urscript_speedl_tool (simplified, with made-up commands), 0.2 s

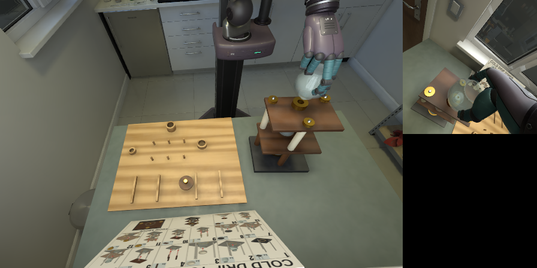R 263 304 377, 1 100 0, 5 0 -100, 73, tips 15 6 125, 23 95 127, 6 91 125, -10 43 56, -22 42 51. Base. Camera 662, -4 82 58, 100 5 0

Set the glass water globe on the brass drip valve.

speedl(in_tool([-0.001, -0.003, 0.010, 0.00, 0.00, 0.00]), a=5)
rq_move(102)
set_thumb([0.000, 0.000, 0.000])
set_index([0.000, 0.000, 0.000])
set_middle([0.000, 0.000, 0.000])
set_ring([0.000, 0.000, 0.000])
set_little([0.000, 0.000, 0.000])
set_base([0.000, 0.000, 0.00])
